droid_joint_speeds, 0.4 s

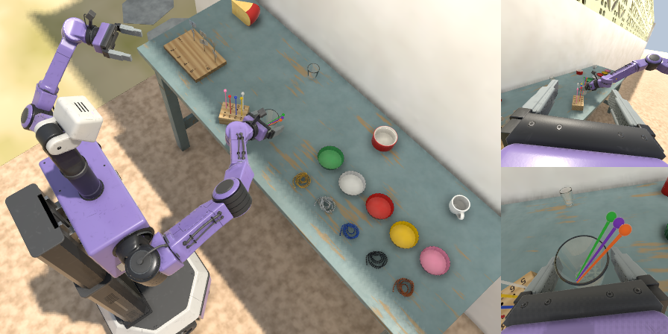R joints 99 0 54 69 29 47 86, 704 57 67, 82 18 -54, 21 -98 0, 94. L joints 150 128 66 114 112 84 -77, 398 430 342, 66 -75 -7, -75 -66 -6, 94. Torso joints 711. Camera 120 -680 1504, 26 38 -89, 82 -57 -1

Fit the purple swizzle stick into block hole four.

[0.32, 0.22, 0.04, 0.56, 0.00, 0.22, 0.05, 0.04, 0.00, 0.00, 0.00, 0.00, 0.00, 0.00, 0.00, 0.00, 0.000]
